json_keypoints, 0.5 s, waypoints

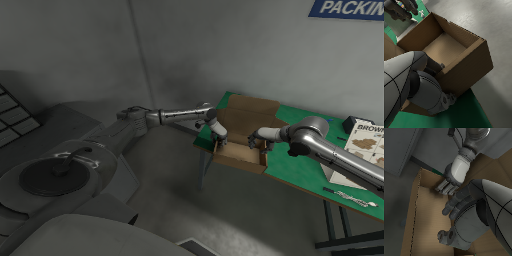R 616 -58 943, 7 0 -100, 29 96 2, 31, tips 15 27 134, 25 73 135, 6 75 135, -12 75 131. L 646 140 832, -1 5 -100, -1 100 5, 4, tips 17 -43 133, 27 -64 132, 7 -62 129, -12 -58 126. Base. Head 27 45. Camera 129 37 1472, 63 32 -71, 45 -89 0
{"right": {"points": [607.8, -58.3, 1063.0, 609.0, -82.4, 942.8, 623.7, -33.8, 943.9], "thumb": [14.8, 27.2, 133.6], "index": [24.7, 73.5, 134.8], "middle": [6.3, 74.8, 135.1], "ring": [-11.5, 75.5, 131.5]}, "left": {"points": [647.0, 133.7, 951.8, 646.1, 152.1, 832.6, 646.3, 128.5, 831.3], "thumb": [17.5, -43.2, 132.9], "index": [26.7, -64.2, 132.1], "middle": [6.9, -61.9, 128.6], "ring": [-11.9, -58.3, 125.8]}, "base": [0.0, 0.0, 0.000], "head": [0.469, 0.781]}

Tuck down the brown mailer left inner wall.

{"right": {"points": [547.9, 17.8, 1060.3, 553.8, 12.1, 937.7, 588.5, 50.1, 948.9], "thumb": [14.4, 26.1, 134.0], "index": [24.7, 74.0, 135.4], "middle": [6.3, 74.8, 135.2], "ring": [-11.5, 75.4, 131.5]}, "left": {"points": [647.1, 133.6, 952.0, 646.4, 150.0, 832.7, 646.6, 130.0, 831.6], "thumb": [23.4, -71.9, 118.9], "index": [24.4, -53.1, 127.4], "middle": [5.9, -50.9, 121.8], "ring": [-11.5, -52.0, 122.6]}, "base": [0.1, 0.0, 0.000]}
